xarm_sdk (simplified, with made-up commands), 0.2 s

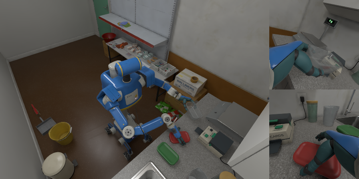R 675 101 955, 33 55 -77, 83 -56 -5, 96, tips 16 -21 118, 21 115 119, 4 116 120. L 578 318 1060, 85 -40 -34, -42 -91 0, 70, tips 14 -4 124, 21 -90 125, 3 -89 125. Base. Camera 830 -550 2082, -53 44 -72, 64 77 0
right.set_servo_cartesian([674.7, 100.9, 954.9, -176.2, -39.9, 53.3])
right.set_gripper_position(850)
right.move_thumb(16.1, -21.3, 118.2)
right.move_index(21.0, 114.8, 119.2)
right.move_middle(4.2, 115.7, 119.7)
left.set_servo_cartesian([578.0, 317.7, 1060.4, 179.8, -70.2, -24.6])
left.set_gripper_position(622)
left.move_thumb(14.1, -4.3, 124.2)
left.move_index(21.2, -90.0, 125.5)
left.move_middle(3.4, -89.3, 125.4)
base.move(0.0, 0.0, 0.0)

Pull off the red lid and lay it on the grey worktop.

right.set_servo_cartesian([662.1, 87.7, 996.5, -177.9, -41.7, 50.1])
right.set_gripper_position(848)
right.move_thumb(15.8, -22.0, 117.7)
right.move_index(20.9, 114.7, 119.2)
right.move_middle(4.3, 116.5, 119.6)
left.set_servo_cartesian([577.6, 317.8, 1060.9, 179.8, -70.3, -24.7])
left.set_gripper_position(487)
left.move_thumb(16.1, -35.5, 120.3)
left.move_index(20.5, -69.1, 124.5)
left.move_middle(3.5, -77.4, 124.4)
base.move(0.1, -0.1, 0.0)
